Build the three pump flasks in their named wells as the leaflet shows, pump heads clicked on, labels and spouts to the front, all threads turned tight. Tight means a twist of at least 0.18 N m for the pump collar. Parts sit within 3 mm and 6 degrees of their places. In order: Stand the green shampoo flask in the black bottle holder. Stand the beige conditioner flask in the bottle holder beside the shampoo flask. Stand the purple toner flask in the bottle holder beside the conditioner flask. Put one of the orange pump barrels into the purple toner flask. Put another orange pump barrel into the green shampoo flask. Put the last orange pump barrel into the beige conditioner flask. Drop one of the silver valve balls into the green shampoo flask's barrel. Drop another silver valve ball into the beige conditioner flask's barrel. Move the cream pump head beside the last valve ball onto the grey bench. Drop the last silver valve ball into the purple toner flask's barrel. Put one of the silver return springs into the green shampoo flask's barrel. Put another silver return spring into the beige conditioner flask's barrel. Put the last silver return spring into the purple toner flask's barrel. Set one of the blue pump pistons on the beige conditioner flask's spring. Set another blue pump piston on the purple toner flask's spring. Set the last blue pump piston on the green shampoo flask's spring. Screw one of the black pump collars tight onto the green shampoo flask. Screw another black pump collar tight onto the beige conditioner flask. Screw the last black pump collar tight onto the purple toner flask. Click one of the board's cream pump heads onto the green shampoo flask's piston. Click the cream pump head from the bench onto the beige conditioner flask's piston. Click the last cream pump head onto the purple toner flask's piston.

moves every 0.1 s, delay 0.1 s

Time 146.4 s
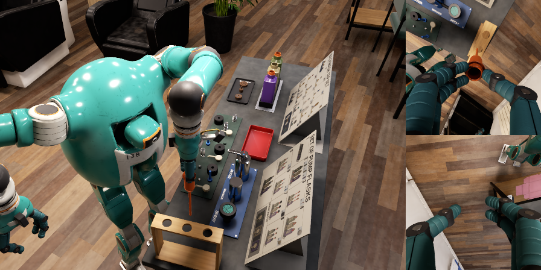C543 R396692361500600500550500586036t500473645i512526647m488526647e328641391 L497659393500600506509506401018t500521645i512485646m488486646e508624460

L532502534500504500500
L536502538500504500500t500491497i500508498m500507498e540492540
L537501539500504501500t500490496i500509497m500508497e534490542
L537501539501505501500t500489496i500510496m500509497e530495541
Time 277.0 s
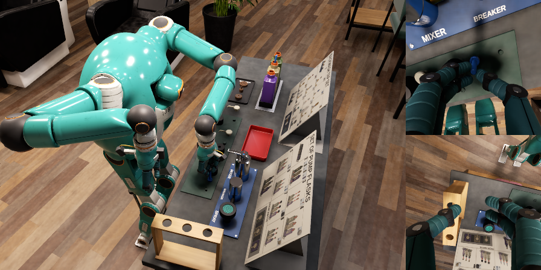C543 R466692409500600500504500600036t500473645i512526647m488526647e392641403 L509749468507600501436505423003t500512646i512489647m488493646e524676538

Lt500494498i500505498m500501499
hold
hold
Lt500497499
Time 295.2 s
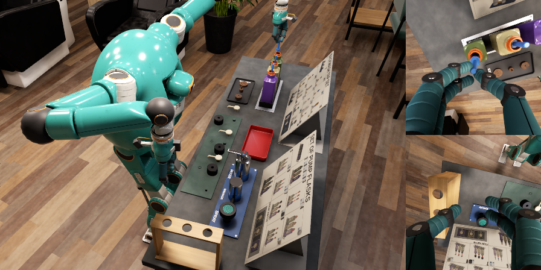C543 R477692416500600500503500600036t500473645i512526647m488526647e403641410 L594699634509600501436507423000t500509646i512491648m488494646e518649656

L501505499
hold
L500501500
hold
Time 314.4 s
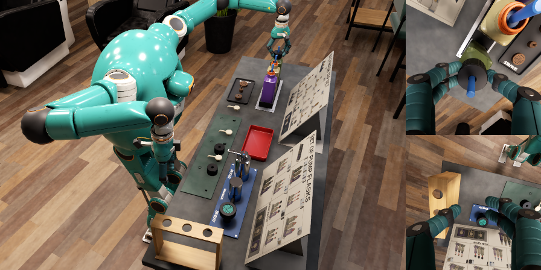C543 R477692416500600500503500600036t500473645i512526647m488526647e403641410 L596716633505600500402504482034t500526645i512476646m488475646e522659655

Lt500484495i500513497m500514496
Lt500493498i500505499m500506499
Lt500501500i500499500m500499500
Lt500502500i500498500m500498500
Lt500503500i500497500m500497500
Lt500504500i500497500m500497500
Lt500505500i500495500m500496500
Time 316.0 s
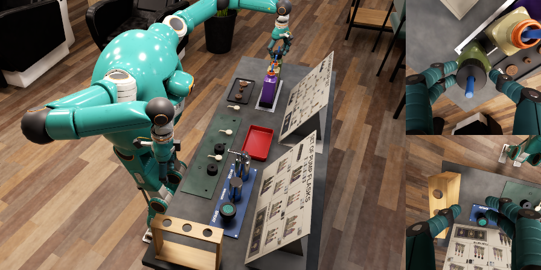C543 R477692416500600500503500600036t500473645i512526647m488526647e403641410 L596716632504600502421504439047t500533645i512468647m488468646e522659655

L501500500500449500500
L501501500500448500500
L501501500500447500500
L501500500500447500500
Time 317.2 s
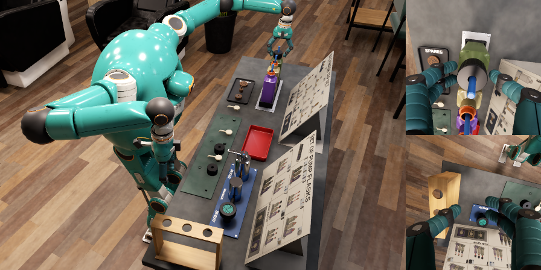C543 R477692416500600500503500600036t500473645i512526647m488526647e403641410 L597716633497600501600503494047t500533645i512468647m488468646e526660651

L499500501500447500500
L500500501500447500500
L499500501500448500500
L499500501500448500500
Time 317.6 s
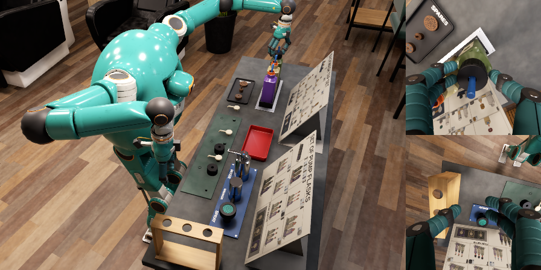C543 R477692416500600500503500600036t500473645i512526647m488526647e403641410 L596716633497600498574503568047t500533645i512468647m488468646e525660652

L499500500500447500500
L499500499500447500500
L499500500500447500500
L499500500500449500500
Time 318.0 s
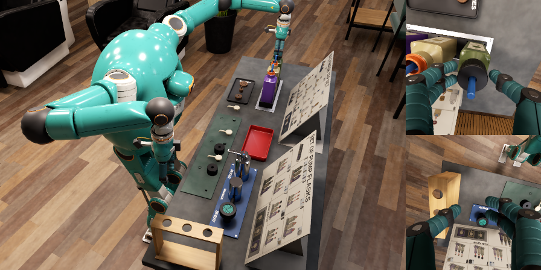C543 R477692416500600500503500600036t500473645i512526647m488526647e403641410 L596716633499600497502503600047t500533645i512468647m488468646e524659653

L499500499500452500500
L499500499500459500500
L499501500500468500500e498495501
L500501500500482500500
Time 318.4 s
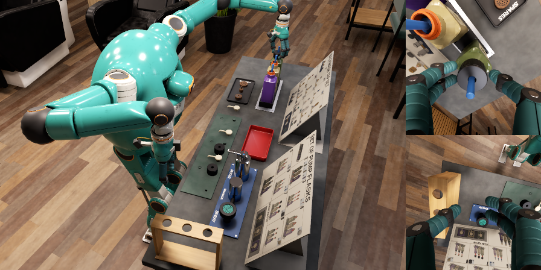C543 R477692416500600500503500600036t500473645i512526647m488526647e403641410 L595716633501600497443503582047t500533645i512468647m488468646e522658654

L500499500500494500500
L500500500500499500500
hold
Lt500498500i500503499m500502500
Lt500496500i500505499m500505500
Li500505500
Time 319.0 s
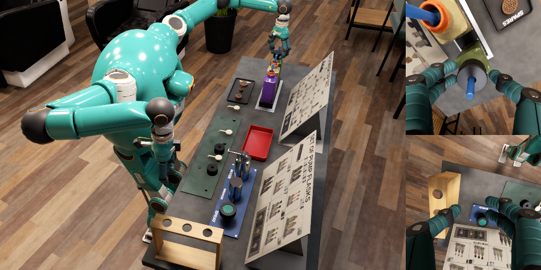C543 R477692416500600500503500600036t500473645i512526647m488526647e403641410 L596716633502600497439504579045t500532645i512469646m488469646e522657654

Lt500496500i500504500m500505500
Lt500496500i500504500m500504500
Lt500496500i500504500m500501500
L500501500t500499500i500501500m500501500
Lt500492498i500506499m500507499
L500502500t500485495i500512497m500513497
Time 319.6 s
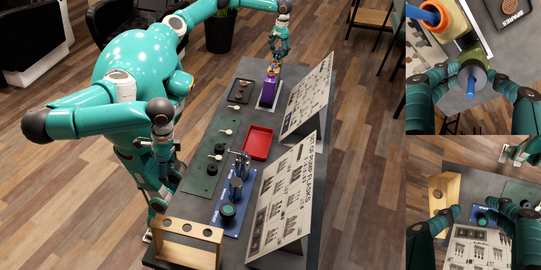C543 R477692416500600500503500600036t500473645i512526647m488526647e403641410 L596716633502600497439504579036t500527645i512474647m488474647e522657654

Lt500481493i500515495m500516495
L500502500t500482494i500514496
Lt500481494i500515496m500516496
Li500514496
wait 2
L500502501500509500500
L500502501500520500500
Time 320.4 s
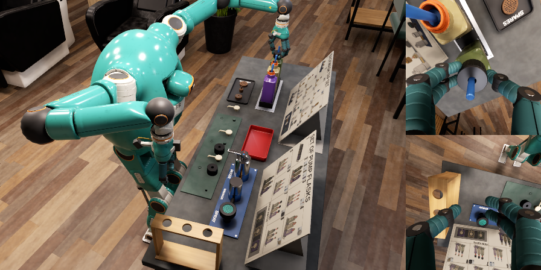C543 R477692416500600500503500600036t500473645i512526647m488526647e403641410 L596716633502600497443504582034t500526645i512476646m488474646e522657654

L500501501500530501500
L501501501500539501500
L501501501500543500500
L501502500500544500500
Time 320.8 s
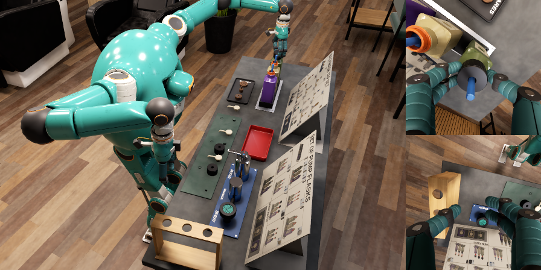C543 R477692416500600500503500600036t500473645i512526647m488526647e403641410 L596716633500600496494504600034t500526645i512476646m488474646e523658653

L501502500500544500500
L501501500500544500500
L501501500500544500500
L501501500500544500500
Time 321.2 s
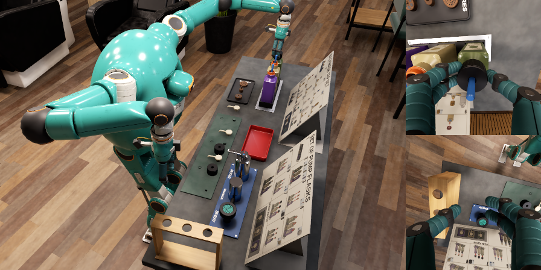C543 R477692416500600500503500600036t500473645i512526647m488526647e403641410 L596716634498600497557504582034t500526645i512476646m488474646e525659652

L501501499500544500500
L501501499501544500500
L501502499501544500500
L501501499500544500500
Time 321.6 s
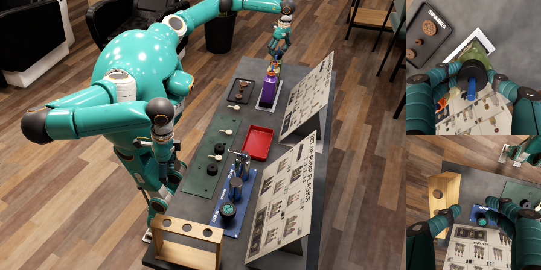C543 R477692416500600500503500600036t500473645i512526647m488526647e403641410 L596716634497600500596503529034t500526645i512476646m488474646e526660651

L501501499500544500500
L500501498500544500500
L500502498500544500500
L500502499500543500500
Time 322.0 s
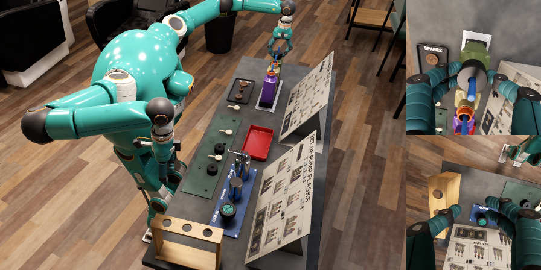C543 R477692416500600500503500600036t500473645i512526647m488526647e403641410 L596716633497600502596503471034t500526645i512476646m488474646e526661651

L500501499500543500500
L500501499500544500500
L500502499500544500500
L499502499500544500500
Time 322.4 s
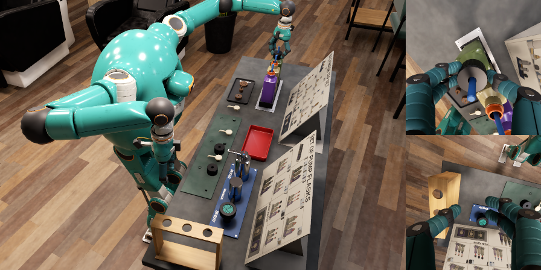C543 R477692416500600500503500600036t500473645i512526647m488526647e403641410 L597717633500600504550503414034t500526645i512476646m488474646e525661652

L499501500500543500500
L499501500500542500500
L499501500500538500500
L499501500500530500500
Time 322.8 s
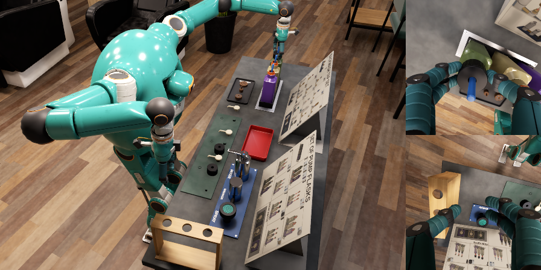C543 R477692416500600500503500600036t500473645i512526647m488526647e403641410 L596717632502600504496504400034t500526645i512476646m488474646e524661653

L500501500500523500500
L500501500500517500500
L500501500500514500500
L499501500500514500500
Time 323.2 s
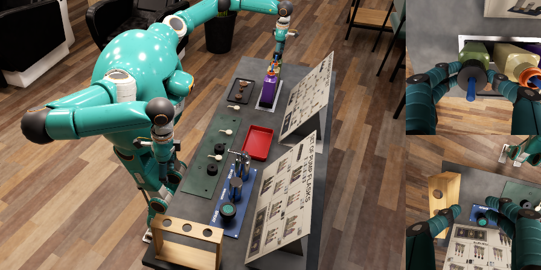C543 R477692416500600500503500600036t500473645i512526647m488526647e403641410 L596717632503600503461504408034t500526645i512476646m488474646e523661654

L499502500500513500500
L500501500500513501500
L500501500500513501500
L500502500500513500500
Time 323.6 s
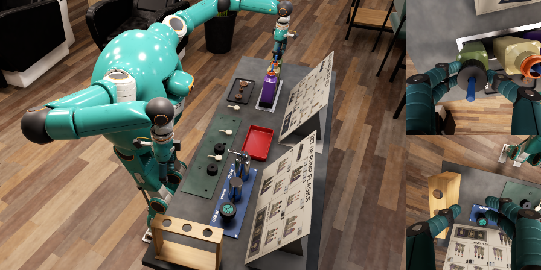C543 R477692416500600500503500600036t500473645i512526647m488526647e403641410 L596717632503600503443504418034t500526645i512476646m488474646e523661654

L499501500500514500500
L499501500500514500500
L499502501500512500500
L500500500500495500500
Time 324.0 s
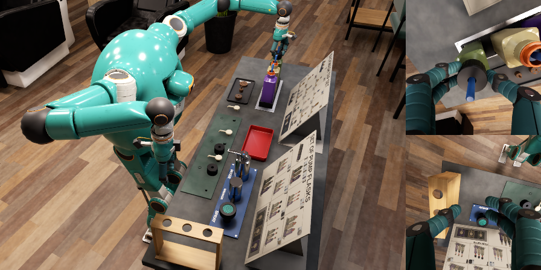C543 R477692416500600500503500600036t500473645i512526647m488526647e403641410 L596717632504600502430504429034t500526645i512475646m488474646e523661654

hold
hold
hold
hold
L500500500500505500500t500488497i500510498m500512497
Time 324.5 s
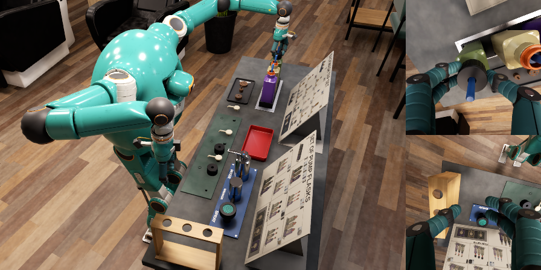C543 R477692416500600500503500600036t500473645i512526647m488526647e403641410 L596717632504600503434504425034t500526645i512476646m488474647e523661654

L500501500500514500500
L500502500500517500500
L500502500500510500500t500485495i500512496m500513496
Lt500483495i500514496m500514496
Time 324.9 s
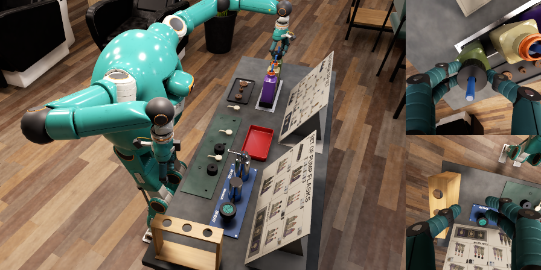C543 R477692416500600500503500600036t500473645i512526647m488526647e403641410 L596717633504600502422505438034t500526645i512475646m488475646e523661654

Lt500481494i500515496m500515496
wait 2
L500502499500503500500
L500502499500508500500
L500501499500510501500
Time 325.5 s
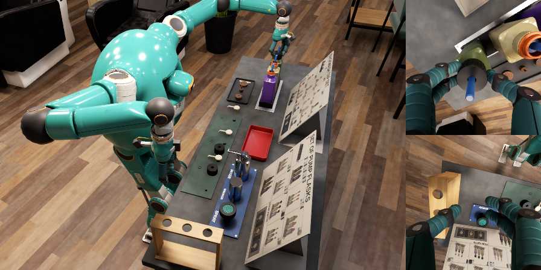C543 R477692416500600500503500600036t500473645i512526647m488526647e403641410 L596717633504600502420505440033t500526645i512475646m488475646e522661655

hold
hold
hold
L500500500500500500500
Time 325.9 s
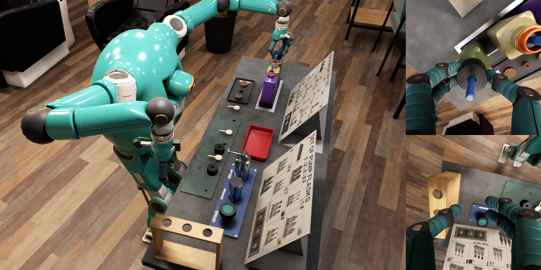C543 R477692416500600500503500600036t500473645i512526647m488526647e403641410 L596717633504600502417504445033t500526645i512475646m488475646e523661654

hold
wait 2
Lt500488496i500510497m500510497
L500501499500502500500t500497499i500503499m500502499
Lt500501500i500499500m500499500
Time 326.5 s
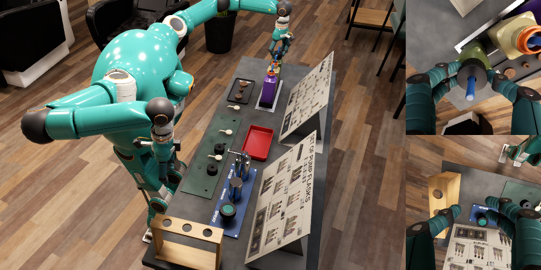C543 R477692416500600500503500600036t500473645i512526647m488526647e403641410 L596717633504600502417505445034t500526645i512474646m488475646e523661655

L500501499499502500500t500502500i500498500m500498500
Lt500503500i500497500m500497500
Lt500505500i500495500m500495500
Lt500508500i500493500m500491500
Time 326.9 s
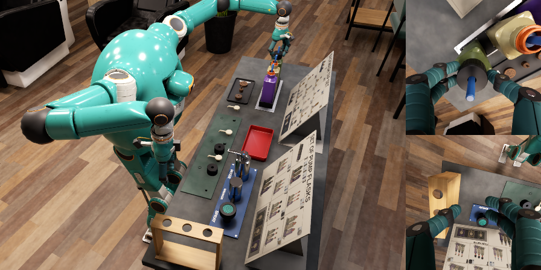C543 R477692416500600500503500600036t500473645i512526647m488526647e403641410 L596717632504600501416504446041t500530645i512471647m488471646e522661655

Lm500493500
Lm500496500
hold
L500497500
L500487500
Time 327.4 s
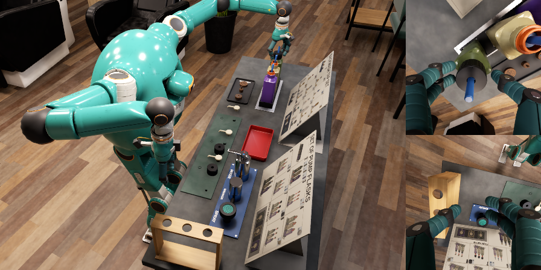C543 R477692416500600500503500600036t500473645i512526647m488526647e403641410 L596717632504600501416504446053t500536645i512466647m488465646e522661655

L500475498
L498466493
L495464485500498500500
L491468475500493500500
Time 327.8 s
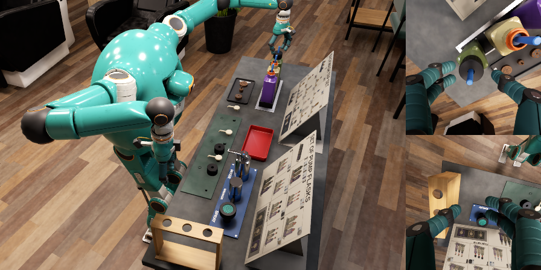C543 R477692416500600500503500600036t500473645i512526647m488526647e403641410 L595707631504600501416504446053t500536645i512466647m488465646e523658654

L488474466500488501500
L485482458500486501500
L483490452500485500500
L482496449500484500500
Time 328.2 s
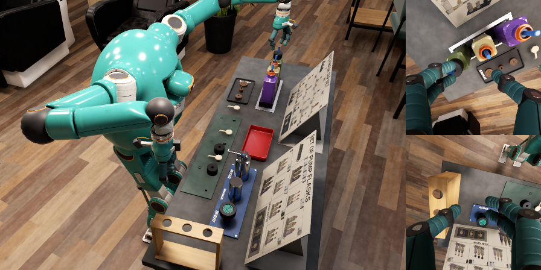C543 R477692416500600500503500600036t500473645i512526647m488526647e403641410 L589695614504600502427504432054t500536645i512466647m488465646e526655650

L481500449500484501500
L480505449500484501500
L478508450500484500500
L476511452499484500500
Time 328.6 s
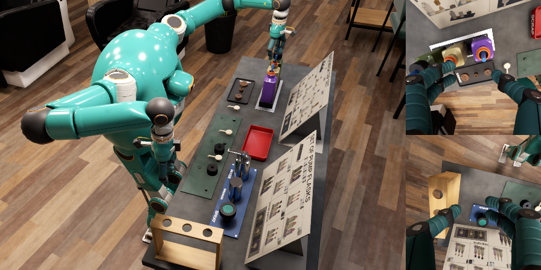C543 R477692416500600500503500600036t500473645i512526647m488526647e403641410 L581696591503600504446505416054t500536645i512466647m488465646e533657643

L475513454499484501500e514505482
L474516456500484501500e514506480
L472519457500484500500e514509479
L471522459499484500500
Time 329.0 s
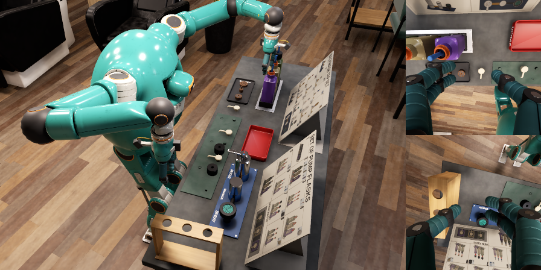C543 R477692416500600500503500600036t500473645i512526647m488526647e403641410 L570702571502600504468505405054t500536645i512466647m488465646e539660634

L471525461499484501500
L471525463499483501500
L470526463500483500500
L469526463500484500500
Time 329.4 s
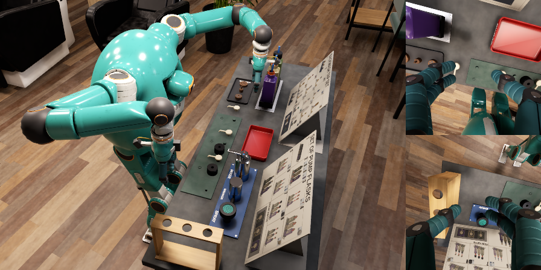C543 R477692416500600500503500600036t500473645i512526647m488526647e403641410 L559711556501600504489504401054t500536645i512466647m488465646e544665626

L470525462499484500500
L470525463499484500500
L470526463500484500500
L470526463500484500500
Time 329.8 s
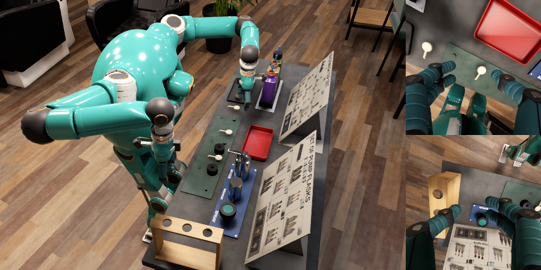C543 R477692416500600500503500600036t500473645i512526647m488526647e403641410 L544724537501600504516504401054t500536645i512466647m488465646e549675607

L470526463500484500500
L470526463499484500500
L471525463499485500500
L472524465500486500500
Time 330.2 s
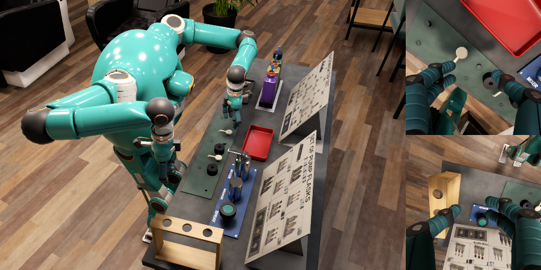C543 R477692416500600500503500600036t500473645i512526647m488526647e403641410 L531736520499600504540504408054t500536645i512466647m488465646e549684588

L475522470500487500500
L481517478499490500500
L488511485499493500500
L495505493
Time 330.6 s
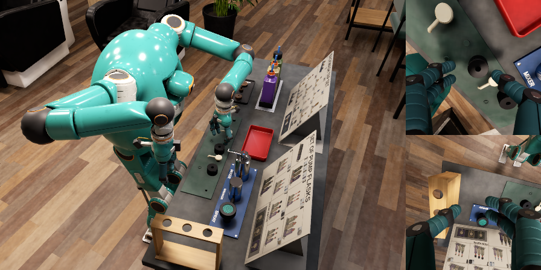C543 R477692416500600500503500600036t500473645i512526647m488526647e403641410 L521745508499600503555503417054t500536645i512466647m488465646e545690576

hold
hold
L501507499
L503514498
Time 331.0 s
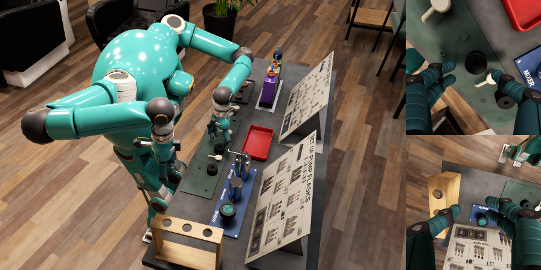C543 R477692416500600500503500600036t500473645i512526647m488526647e403641410 L520746507499600503557503418054t500536645i512466647m488465646e545691576

L503520498
L502521499
L500518500
L501513500
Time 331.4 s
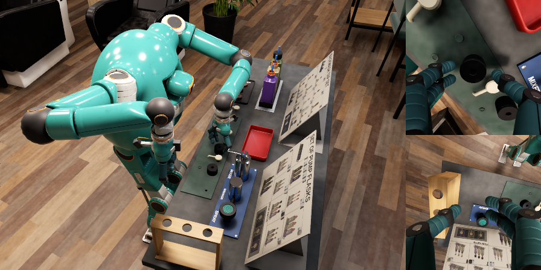C543 R477692416500600500503500600036t500473645i512526647m488526647e403641410 L521754506498600503556503418054t500536645i512466647m488465646e544695576

L500507500
hold
hold
hold
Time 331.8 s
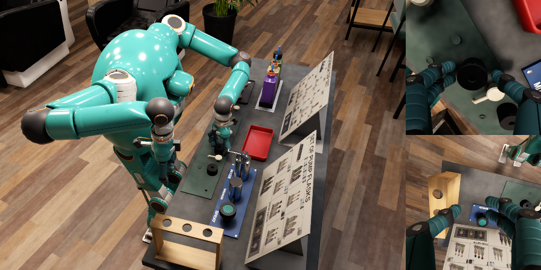C543 R477692416500600500503500600036t500473645i512526647m488526647e403641410 L521757506499600503556503418054t500536645i512466647m488465646e543696576

Lt500496500i500505500m500505500
hold
Lt500496500i500505500
Lt500496500i500505500m500505500
Lt500496500i500505500m500505500
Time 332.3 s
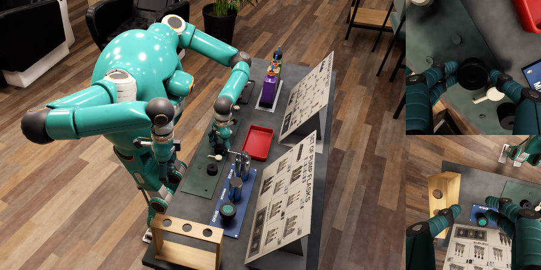C543 R477692416500600500503500600036t500473645i512526647m488526647e403641410 L521757506499600503556503418044t500532645i512471647m488470646e543696576

Lt500496500i500505500m500505500
Lt500496500i500505500m500505500
Lt500501500i500501500m500504500
Lt500500501m500499500
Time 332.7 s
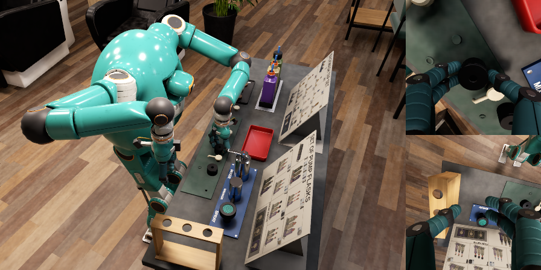C543 R477692416500600500503500600036t500473645i512526647m488526647e403641410 L521757506499600503556503418037t500529645i512474647m488475647e543696576

Lt500492498i500506498m500504499
Lt500484496i500511497m500509498
Lt500479493i500515495m500515495
Lt500481494
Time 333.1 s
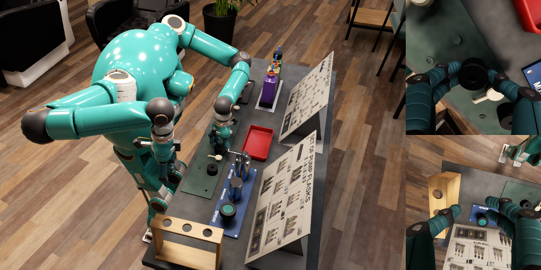C543 R477692416500600500503500600036t500473645i512526647m488526647e403641410 L521757506499600503556503418035t500527645i512475646m488475646e543696576

Li500517495m500516495
Lt500481494i500516496
hold
Lm500515496
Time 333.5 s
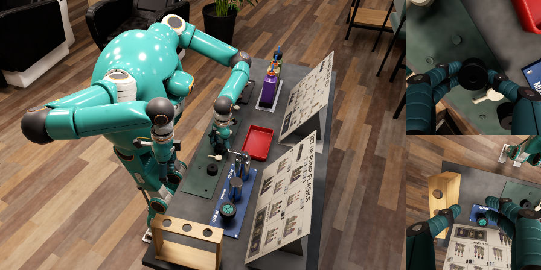C543 R477692416500600500503500600036t500473645i512526647m488526647e403641410 L521757506499600503556503418034t500527645i512476646m488476646e543696576

L500494500
L501484500
L504474504500497500500
L508467510500491500500
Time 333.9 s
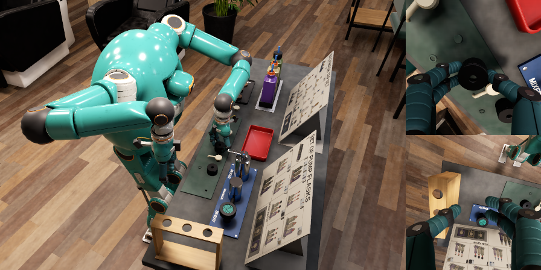C543 R477692416500600500503500600036t500473645i512526647m488526647e403641410 L522752506499600503557503418034t500527645i512476647m488476646e544694576

L515466517500484500500
L523469526500476500500
L527473532500471500500
L529476534501469501500
